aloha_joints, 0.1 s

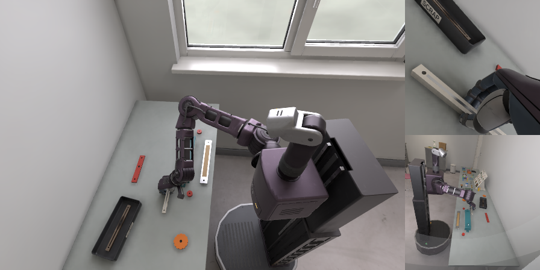R joints 100 39 -130 123 36 -68 115, 469 -133 13, 0 0 -100, 98 -18 0, 13, tips 12 25 104, 20 51 105, 5 51 105, -8 34 55, -18 33 49. Torso joints 602. Base. Camera 299 283 942, -1 -62 -78, -100 7 -4
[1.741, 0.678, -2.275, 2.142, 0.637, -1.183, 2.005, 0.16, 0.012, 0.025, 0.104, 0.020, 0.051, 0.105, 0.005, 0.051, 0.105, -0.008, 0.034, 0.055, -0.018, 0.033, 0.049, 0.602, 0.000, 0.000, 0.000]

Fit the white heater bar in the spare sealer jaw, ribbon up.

[1.745, 0.680, -2.273, 2.145, 0.641, -1.184, 2.003, 0.00, 0.013, 0.037, 0.100, 0.019, 0.044, 0.103, 0.005, 0.045, 0.103, -0.008, 0.034, 0.053, -0.017, 0.033, 0.048, 0.602, 0.000, 0.000, 0.000]
